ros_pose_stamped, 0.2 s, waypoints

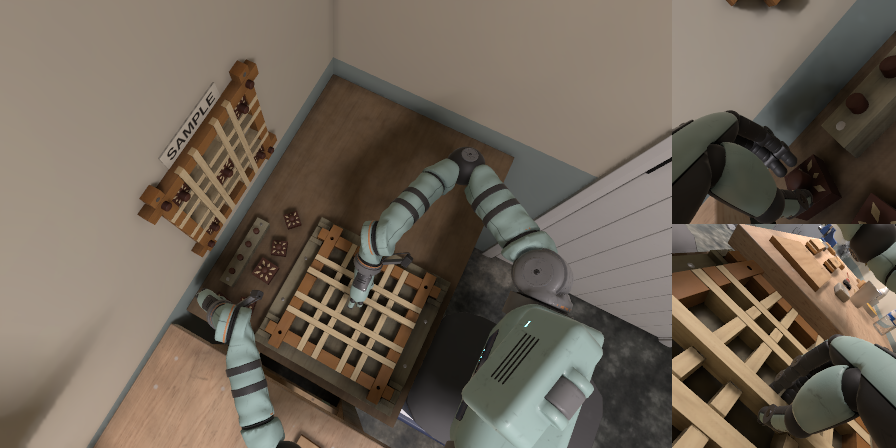R 409 -47 48, -5 7 -100, -1 100 7, 11, tips 13 28 105, 18 51 106, 3 51 105. L 717 132 37, 5 0 -100, -100 3 -5, 23, tips 13 -22 104, 18 -57 105, 4 -57 105. Base. Camera 410 89 1091, 13 -25 -96, -88 -48 0
right_pose: {position: {x: 0.4088, y: -0.0465, z: 0.0478}, orientation: {x: 0.008, y: -0.999, z: -0.034, w: 0.027}}
right_gripper: {position: 0.0110}
right_thumb: {thumb_x: 0.0134, thumb_y: 0.0276, thumb_z: 0.1051}
right_index: {index_x: 0.0180, index_y: 0.0508, index_z: 0.1063}
right_middle: {middle_x: 0.0029, middle_y: 0.0515, middle_z: 0.1052}
left_pose: {position: {x: 0.7166, y: 0.1322, z: 0.0365}, orientation: {x: -0.697, y: 0.717, z: -0.018, w: 0.016}}
left_gripper: {position: 0.0229}
left_thumb: {thumb_x: 0.0126, thumb_y: -0.0216, thumb_z: 0.1044}
left_index: {index_x: 0.0180, index_y: -0.0570, index_z: 0.1050}
left_middle: {middle_x: 0.0035, middle_y: -0.0570, middle_z: 0.1049}
base: {forward: 0.0000, left: 0.0000, turn_left: 0.000}

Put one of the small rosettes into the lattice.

right_pose: {position: {x: 0.4085, y: -0.0463, z: 0.0434}, orientation: {x: 0.007, y: -0.999, z: -0.034, w: 0.026}}
right_gripper: {position: 0.0000}
right_thumb: {thumb_x: 0.0124, thumb_y: 0.0326, thumb_z: 0.1041}
right_index: {index_x: 0.0177, index_y: 0.0473, index_z: 0.1054}
right_middle: {middle_x: 0.0030, middle_y: 0.0504, middle_z: 0.1048}
left_pose: {position: {x: 0.7163, y: 0.1322, z: 0.0365}, orientation: {x: -0.697, y: 0.717, z: -0.018, w: 0.016}}
left_thumb: {thumb_x: 0.0130, thumb_y: -0.0215, thumb_z: 0.1044}
left_index: {index_x: 0.0174, index_y: -0.0576, index_z: 0.1050}
